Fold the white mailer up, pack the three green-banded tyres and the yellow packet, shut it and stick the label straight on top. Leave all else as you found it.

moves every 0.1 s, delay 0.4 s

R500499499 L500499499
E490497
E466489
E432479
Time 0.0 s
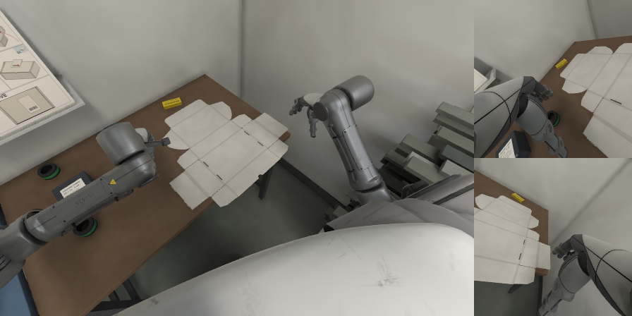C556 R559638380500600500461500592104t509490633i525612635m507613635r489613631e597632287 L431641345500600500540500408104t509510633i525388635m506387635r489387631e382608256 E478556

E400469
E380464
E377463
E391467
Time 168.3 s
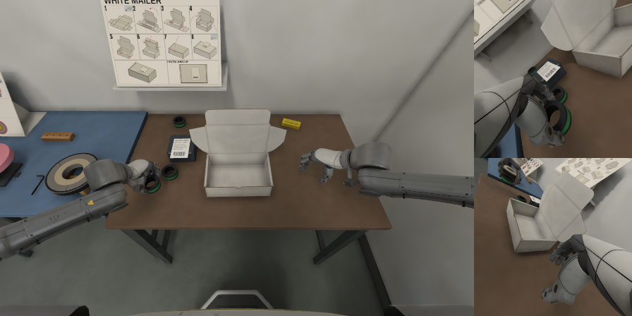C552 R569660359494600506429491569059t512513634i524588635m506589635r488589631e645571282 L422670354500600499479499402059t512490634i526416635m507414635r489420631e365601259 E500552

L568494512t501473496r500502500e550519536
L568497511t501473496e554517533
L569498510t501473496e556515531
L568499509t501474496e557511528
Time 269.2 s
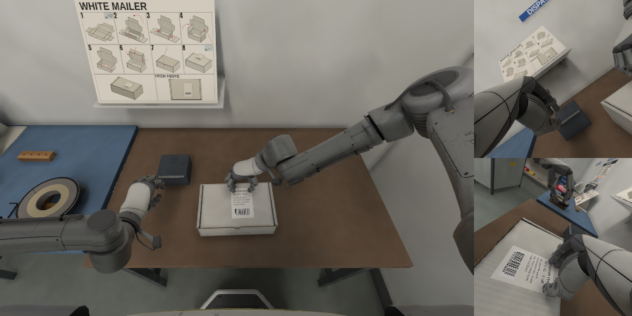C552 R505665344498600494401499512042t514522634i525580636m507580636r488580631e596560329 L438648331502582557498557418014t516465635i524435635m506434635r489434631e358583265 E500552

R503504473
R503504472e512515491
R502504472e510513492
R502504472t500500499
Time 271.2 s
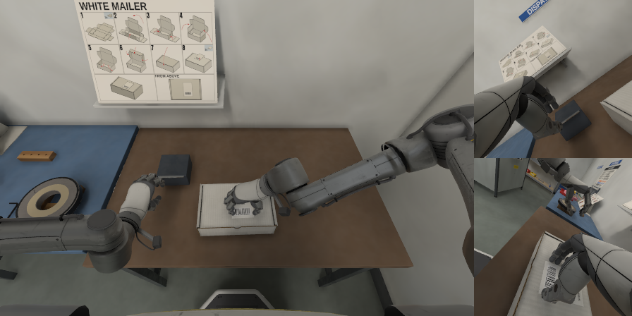C552 R507662322498600494401498513061t512513634i525587636m507592637r488588631e611571320 L438648331502582557498557418030t515472634i524426635m506426635r489426631e358583265 E500552

R557489517503519501500
R556489518503519501500
R554490517503518501500
R549491515503516501500e521488466
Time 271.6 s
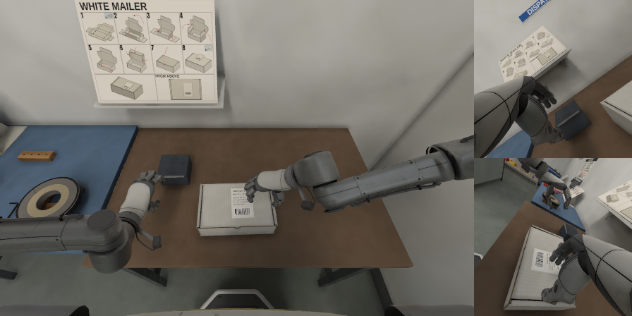C552 R525653328495600498406496533060t512512634i525588636m506589636r488589631e629566307 L438648331502582557498557418056t513485634i524413636m506413635r488412631e358583265 E500552

R536493510502512500500
R522495506502507500500
R510498503501503500500
hold
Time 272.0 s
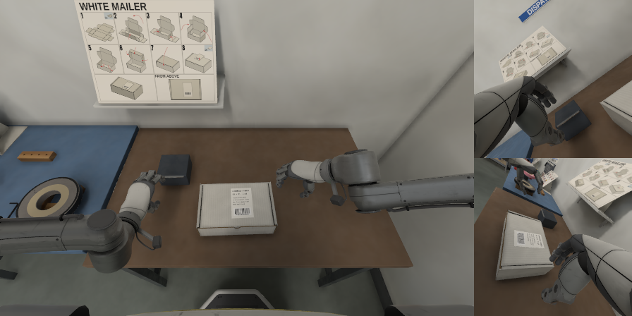C552 R548648337494600503418493557060t512512634i525588636m506589636r488589631e644562288 L438648331502582557498557418058t513486634i524412635m506412635r488411631e357583265 E500552

hold
hold
hold
hold
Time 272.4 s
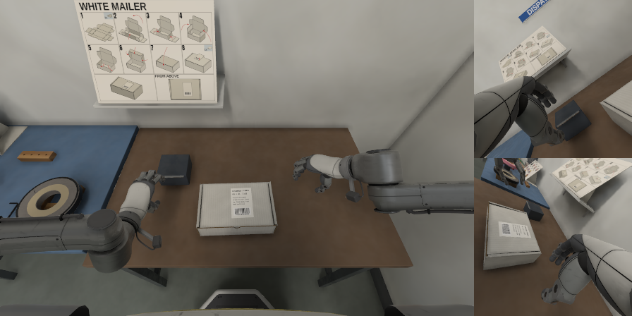C552 R558646341493600506425491566060t512512634i525588636m506589636r488589631e648559281 L438648331502582557498557418058t513486634i524412635m506412635r488411631e357583266 E500552

L499499499
hold
L499499499
hold
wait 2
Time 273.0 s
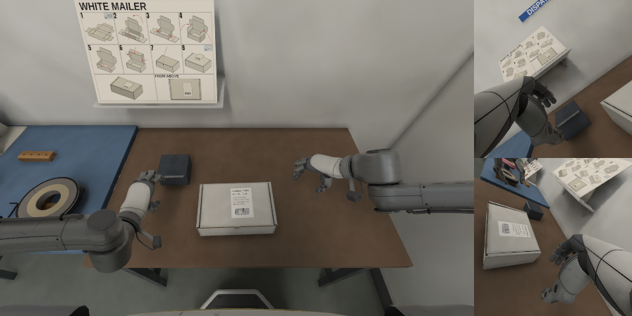C552 R559646341494600506426491566060t512512634i525588636m506589636r488589631e648559281 L438648331502582557498557418058t513486634i524412635m506412635r488411631e357582265 E500552

hold
hold
hold
hold
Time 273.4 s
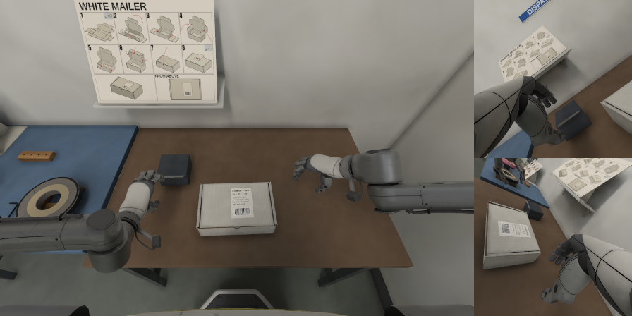C552 R559646341494600506426491566060t512512634i525588636m506589636r488589631e648559281 L438648331502582557498557418058t513486634i524412635m506412635r488411631e357582265 E500552

hold
hold
hold
hold
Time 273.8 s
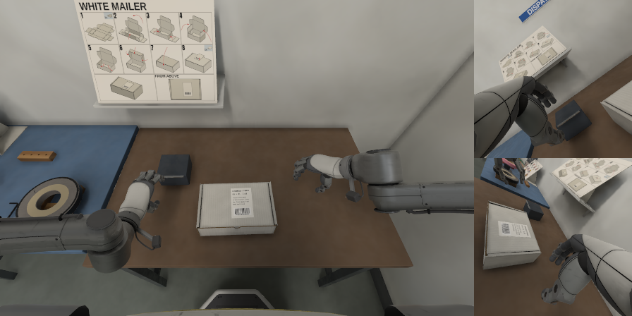C552 R559646341494600506426491566060t512512634i525588636m506589636r488589631e648559281 L438648331502582557498557418058t513486634i524412635m506412635r488411631e357582265 E500552

done
